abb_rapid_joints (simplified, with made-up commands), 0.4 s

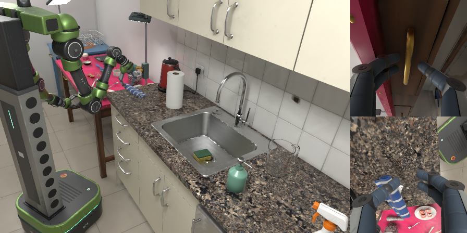R joints 7 9 141 -20 -109 -164, 450 -301 1044, 5 -1 -100, -81 59 -5, 29, tips 0 -24 145, 12 22 146, -12 22 146. L joints 33 9 44 71 -34 -99, 592 366 679, 98 -19 0, 0 1 -100, 32, tips 0 25 145, 12 -24 147, -12 -24 147. Torso joints 609. Base. Camera -852 -1396 1774, 76 42 -50, 51 -86 5
T_ROB_R: MoveAbsJ [6.8,9.1,140.8,-19.7,-109.4,-164.0], v10, fine, tool0;
T_ROB_R: g_MoveTo 28.6;
T_ROB_R: Set_thumb [0.0,-23.5,145.3];
T_ROB_R: Set_index [11.5,22.0,146.4];
T_ROB_R: Set_middle [-11.5,22.4,146.2];
T_ROB_L: MoveAbsJ [32.8,9.0,44.0,71.0,-34.0,-99.4], v10, fine, tool0;
T_ROB_L: g_MoveTo 31.8;
T_ROB_L: Set_thumb [0.0,25.2,145.3];
T_ROB_L: Set_index [11.5,-23.5,146.9];
T_ROB_L: Set_middle [-11.5,-23.9,146.7];
Set_torso [609.4];
Set_base [0.0,0.0,0.0];

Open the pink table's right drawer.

T_ROB_R: g_MoveTo 29.1;
T_ROB_R: Set_thumb [0.0,-24.0,145.4];
T_ROB_R: Set_index [11.5,22.6,146.3];
T_ROB_R: Set_middle [-11.5,22.5,146.4];
T_ROB_L: MoveAbsJ [32.2,9.6,43.3,71.2,-33.5,-99.3], v20, fine, tool0;
T_ROB_L: g_MoveTo 27.4;
T_ROB_L: Set_thumb [0.0,21.2,145.3];
T_ROB_L: Set_index [11.5,-18.5,146.9];
T_ROB_L: Set_middle [-11.5,-19.9,146.7];
